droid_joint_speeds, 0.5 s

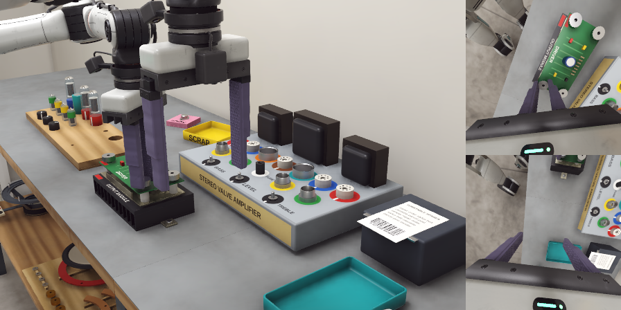R joints 125 30 -118 77 -59 89 -76, 524 -202 1016, 0 0 -100, 91 42 0, 108. L joints 97 19 -89 94 97 -93 44, 440 35 910, 0 0 -100, 53 85 0, 24. Torso joints 290. Camera 467 -850 1288, 14 92 -36, 99 -16 -3

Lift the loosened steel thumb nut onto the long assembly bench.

[0.00, 0.00, 0.00, 0.00, 0.00, 0.00, 0.00, 0.16, 0.11, 0.00, -0.13, -0.01, 0.10, 0.10, 2.12, 1.00, -0.001]
